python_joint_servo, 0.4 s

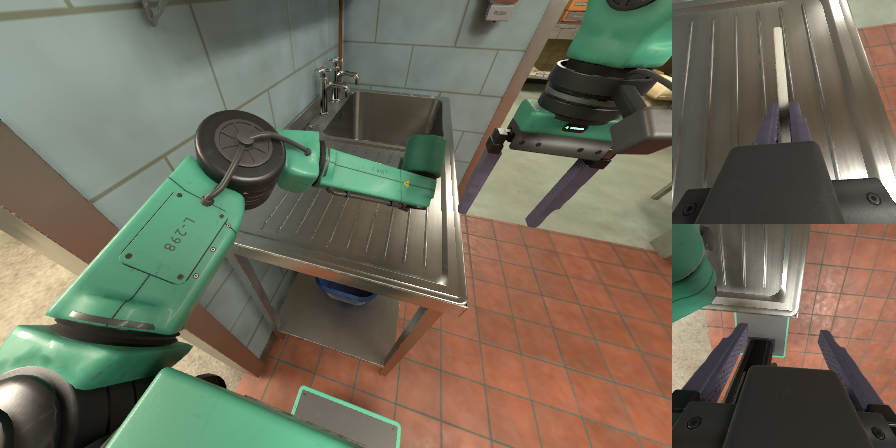R joints 141 37 -122 83 -52 98 -142, 419 -131 1102, 0 0 -100, 0 -100 0, 80. L joints 108 5 -122 77 66 -51 86, 672 -26 955, 71 -3 -71, -4 -100 0, 11. Torso joints 693. Camera 130 23 1325, 65 20 -74, 30 -95 0
right.servo_j([2.467, 0.641, -2.123, 1.447, -0.904, 1.717, -2.487])
right.gripper.move(0.080)
left.servo_j([1.889, 0.094, -2.134, 1.338, 1.157, -0.894, 1.494])
left.gripper.move(0.011)
torso.move(0.693)

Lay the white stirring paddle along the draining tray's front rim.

right.servo_j([2.466, 0.640, -2.123, 1.447, -0.904, 1.717, -2.486])
left.servo_j([1.815, -0.072, -2.150, 1.239, 1.131, -0.949, 1.618])
left.gripper.move(0.000)
